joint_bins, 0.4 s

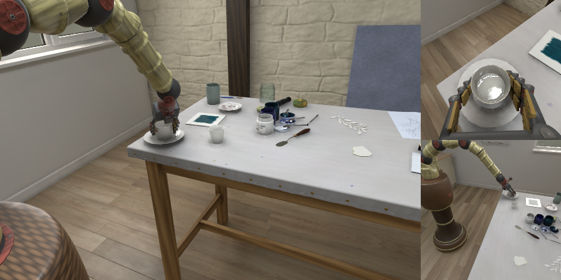R joints -7 56 18 64 71 27 76, 867 220 44, 42 48 -77, 76 -65 1, 73. Torso joints 371. Camera -60 -502 537, 79 43 -43, 45 -89 -6

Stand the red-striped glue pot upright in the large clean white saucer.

128 131 129 125 130 128 126 131 128
